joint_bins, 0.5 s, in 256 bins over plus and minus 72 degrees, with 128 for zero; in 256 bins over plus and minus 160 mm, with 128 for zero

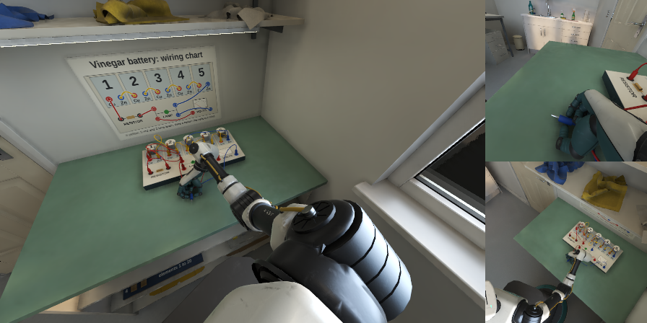R joints 33 12 71 58 -103 -41, 486 -178 847, -41 26 -87, 53 85 0, 10, tips 18 29 106, 18 64 108, 6 43 74, -10 41 66, -21 39 59. Torso joints 380. Base. Head -45 45. Camera 59 -61 1483, 49 -50 -72, -71 -71 1

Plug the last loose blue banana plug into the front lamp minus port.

128 128 128 128 128 128 1 128 130 128 129 123 128 128 128 128 128 128 128 128 128 128 128 128 128 128 128 128
